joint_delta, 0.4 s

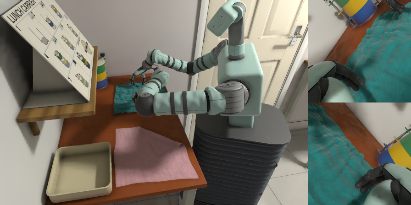R joints 44 36 -14 104 70 -98 40, 579 -192 36, 2 1 -100, 91 42 2, 43, tips 13 12 105, 17 67 105, 3 68 105. L joints 90 34 -80 109 76 -107 134, 502 -3 36, 2 0 -100, -100 -5 -2, 39, tips 13 -14 104, 18 -64 105, 4 -68 105. Torso joints 176. Base. Camera 216 927 753, 18 -78 -59, -97 -23 1

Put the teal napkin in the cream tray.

R500500500499501500499494t500502500i500498500m500498500 L500500500500500500500501t500502500i500499500m500502500 B500500500
